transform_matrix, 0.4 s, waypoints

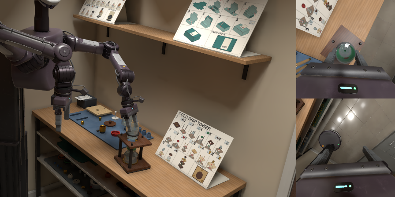R 269 -397 416, 0 0 -100, 0 -100 0, 110. L 540 33 230, 31 -15 -94, -44 -90 0, 58. Base. Camera 601 -1652 997, 0 94 -33, 99 3 10
right matrix: 1.000 -0.001 -0.002 0.269 -0.001 -1.000 0.002 -0.397 -0.003 -0.002 -1.000 0.416; gripper: 0.110
left matrix: 0.844 -0.438 0.311 0.540 -0.411 -0.899 -0.152 0.033 0.346 0.000 -0.938 0.230; gripper: 0.058
base: 0.000 0.000 0.000

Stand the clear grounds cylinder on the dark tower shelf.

right matrix: 1.000 0.000 -0.002 0.269 0.000 -1.000 0.001 -0.397 -0.002 -0.001 -1.000 0.416
left matrix: 0.844 -0.438 0.311 0.540 -0.410 -0.899 -0.152 0.033 0.346 0.001 -0.938 0.227; gripper: 0.048
